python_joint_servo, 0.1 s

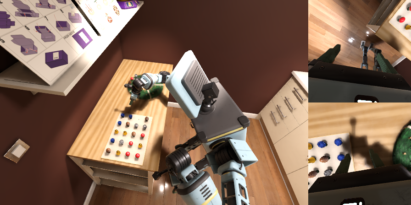R joints 79 64 -41 114 -117 96 -129, 517 -396 946, 34 -10 -94, -25 -97 1, 56. L joints 143 63 -84 125 117 -106 67, 364 278 1104, 1 0 -100, 0 -100 0, 110. Torso joints 401. Base. Camera 499 458 1837, -14 -66 -73, -98 18 3
right.servo_j([1.373, 1.126, -0.712, 1.981, -2.040, 1.681, -2.249])
right.gripper.move(0.056)
left.servo_j([2.494, 1.100, -1.460, 2.184, 2.040, -1.854, 1.165])
left.gripper.move(0.110)
torso.move(0.401)
base.move(0.000, 0.000, 0.000)

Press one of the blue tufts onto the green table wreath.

right.servo_j([1.414, 1.003, -0.763, 1.990, -2.078, 1.723, -2.245])
